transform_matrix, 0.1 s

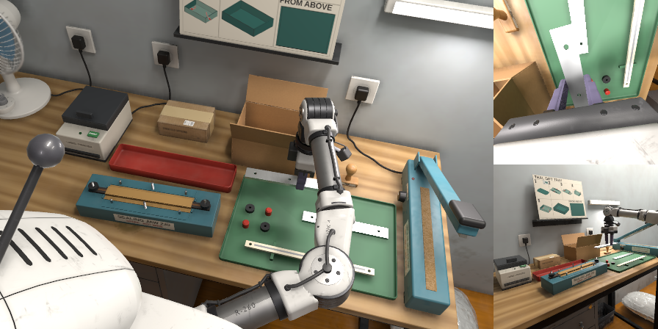R 779 -213 127, -1 1 -100, -100 -9 1, 31. Base. Camera 58 -219 945, 66 14 -74, 26 -97 5
matrix: 0.087 -0.996 -0.011 0.779 -0.996 -0.087 0.008 -0.213 -0.009 0.010 -1.000 0.127; gripper: 0.031
base: 0.000 0.000 0.000

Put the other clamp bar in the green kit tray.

matrix: 0.066 -0.998 -0.008 0.793 -0.998 -0.066 0.005 -0.270 -0.005 0.007 -1.000 0.113; gripper: 0.021
